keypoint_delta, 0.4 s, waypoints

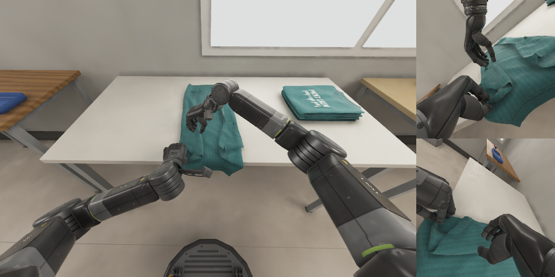R -47 440 440, 1 100 -1, -93 1 36, 20, tips 15 29 124, 21 64 125, 4 64 125, -13 65 122, -27 67 109. L -99 487 324, -2 94 34, 8 34 -94, 0, tips 15 -37 125, 21 -51 126, 5 -53 126, -12 -47 122, -28 -49 109. Base. Head 0 42. Camera 1308, 0 75 66, 100 0 0

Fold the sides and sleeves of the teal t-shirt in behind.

R492502501504500501496500503t500500500i500500500m500500500r500500500l500500500 L501500500499498504500501496t505464482i497522490m500512494r500501500l500500500 B500500500
